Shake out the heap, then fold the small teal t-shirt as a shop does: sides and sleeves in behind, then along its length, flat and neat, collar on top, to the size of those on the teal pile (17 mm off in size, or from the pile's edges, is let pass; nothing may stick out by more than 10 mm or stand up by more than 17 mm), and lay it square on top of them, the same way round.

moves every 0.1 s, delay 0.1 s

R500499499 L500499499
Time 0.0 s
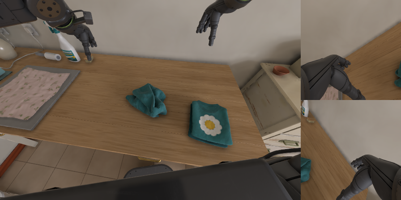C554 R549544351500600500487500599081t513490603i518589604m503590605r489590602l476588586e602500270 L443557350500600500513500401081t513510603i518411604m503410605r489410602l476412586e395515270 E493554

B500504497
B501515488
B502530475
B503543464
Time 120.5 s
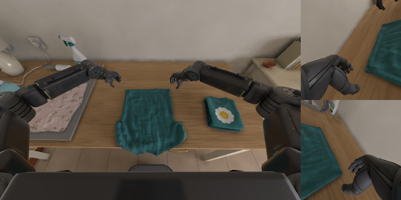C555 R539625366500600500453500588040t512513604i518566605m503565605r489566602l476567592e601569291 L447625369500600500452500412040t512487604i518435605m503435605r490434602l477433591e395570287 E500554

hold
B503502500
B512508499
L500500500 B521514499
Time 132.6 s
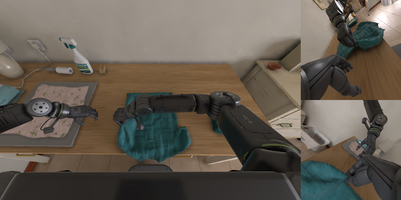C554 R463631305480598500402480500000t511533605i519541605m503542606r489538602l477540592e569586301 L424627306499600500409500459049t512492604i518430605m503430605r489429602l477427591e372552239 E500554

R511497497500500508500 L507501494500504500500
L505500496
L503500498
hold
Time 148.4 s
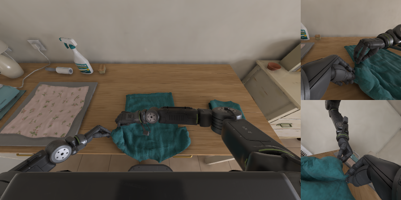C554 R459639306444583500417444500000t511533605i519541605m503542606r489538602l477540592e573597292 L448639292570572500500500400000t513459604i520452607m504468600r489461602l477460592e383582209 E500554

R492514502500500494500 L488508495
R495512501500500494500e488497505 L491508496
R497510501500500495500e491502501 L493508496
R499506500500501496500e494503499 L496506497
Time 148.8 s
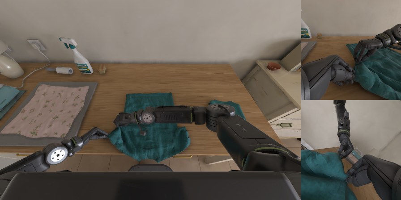C554 R456643306449586500414449500000t511533605i519541605m503542606r489538602l477540592e568596295 L444642291570572500500500400000t513459604i520452607m504468600r489461602l477460592e378574214 E500554

hold
R501500500
R501499500501500500500 L501499499
hold
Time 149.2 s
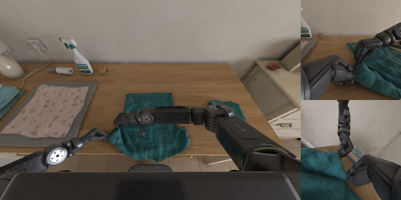C554 R456645307452588500412452501000t511534604i519541605m503542606r489538602l477540592e567597295 L443644290570572500500500400000t513459604i520452607m504468600r489461602l477460592e376570218 E500554

hold
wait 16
Rt506534480i496480489m501490494r500501501l499501500 Lt505467480i495526488m500499500r500499500l500499500
Rt504520490i498491495m501498497r500507501l498506501 Lt503482491i497515494m500492503r499493501l499494501
Rt502498498i499509500m499510499r499515501l498514501 Lt500506499i498497499m499483504r499486501l499484501
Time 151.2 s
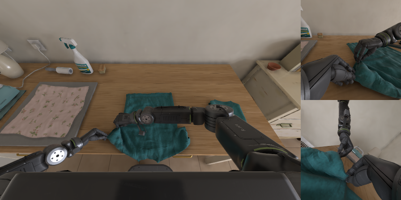C554 R456645307452588501412452500000t511534604i519541605m504542606r489538602l477540592e567597295 L443644290570572500500500400000t513459604i520452607m504468600r489461602l477460592e376570218 E500554

Rt501487500i499511499m499514499r500517500l500518500 Lt500518500i498490499m499473506r499483500l500484500
Rt502484501i499515500m499514500l501513499 Lt501521501i498488499m499477506r500487500
Ri499512500m499508500r501507499l501506499 Lt499521501i499493498m500487502r501493499l501494499
Rt500495500i500506500m499502500l501503499 Lt499509501i499499499l501496500
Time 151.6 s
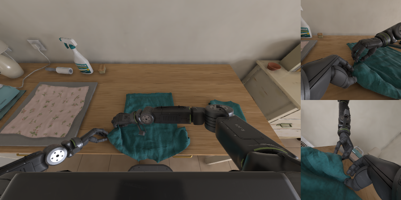C554 R456645307452588501412452500017t513524604i518553605m504556605r489555603l476557592e567597295 L443644290570572500500500400015t513472604i518443606m503445606r488444603l476444592e376570218 E500554

Rt500499500i500501500 Lt499502500
Rt500501500i500499500 Lt500499500i500501500l500499500
hold
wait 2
Le505509489
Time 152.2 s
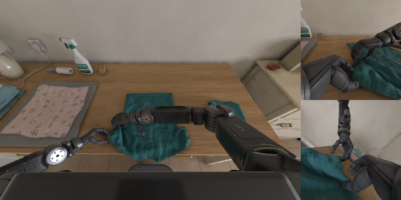C554 R456645307452588501412452500025t513521604i517558605m503558605r490559602l477560592e567597295 L443644290570572500500500400025t513480604i518442605m504442605r489442602l477440592e376570218 E500554

Le511518478
Le519528469
Le524532466
Rt500498500i500502500m500502500r500502500l500502500 Lt500501500i500499500m500498500r500498500l500498500e529535466
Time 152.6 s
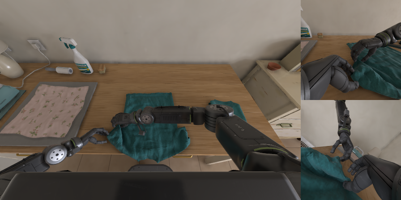C554 R456645307452588501412452500025t513521604i517558605m503558605r490559602l477560592e567597295 L443643290570572500500500400025t513480604i518442605m504442605r489442602l477440592e379575212 E500554

R501497499t500495500i500505500m500505500r500505500l500505500 L497493500t500505500i500495500m500495500r500495500l500495500e526527471
R501494499 L492484501r500495500e516512479
R501491499 L488476502e505497488
R501489499 L487473503e501494492
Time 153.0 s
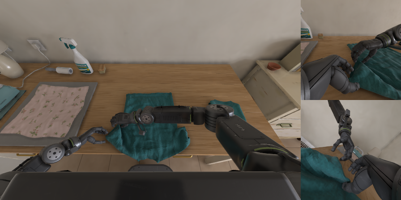C554 R456644307452588501412452500034t513516604i517563605m503563605r490563602l477565592e567596295 L441641291570572500500500400033t513484604i518438605m504438605r489437602l477435592e387584203 E500554

R501487499 L490475506501503502500e501499497
R502485499 L494477509501506505500e497500505
R502483498 L498480513502510508500
R502484499 L500481517503512510500
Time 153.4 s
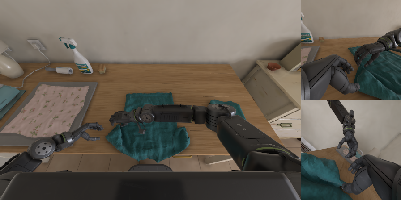C554 R456640307452588501412452500035t513516604i517563605m503563605r490563602l477565592e568596295 L438633293567574497496500400035t512484604i518437605m504437605r489436602l477435592e387583201 E500554

R502485498 L501481522504514510500
R501485499 L501481527504514511500
R501486498500500499500 L501482532504515512500
R501487498500500498500 L502483536504516512500
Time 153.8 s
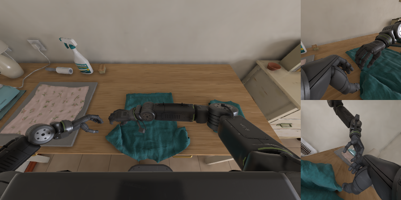C554 R456635307452588501412452500035t513516604i517563605m503563605r490563602l477565592e570595295 L437628299559581492482503402035t512484604i518437605m504437605r489436602l477435592e381580212 E500554

R501489498500500496500 L502485538504516512500
R501490497499500495500 L501486538504515512500e488477559
R501491496499500494500 L499488538504515513500e499501549
R500490495500500494500 L500490540505516514500
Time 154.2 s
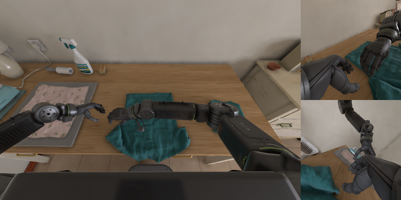C555 R457631306456590500410456501035t513516604i517563605m503563605r490563602l477565592e570594296 L437623313543589485462503408035t512484604i518437605m504437605r489436602l477435592e374571232 E500554

R500490494500499494500 L502492541505518513500
R500490493500499493500 L504494540506519512500
R500490492500500493500 L506495539507520510500
R500490491500500493500 L508497537507521507500
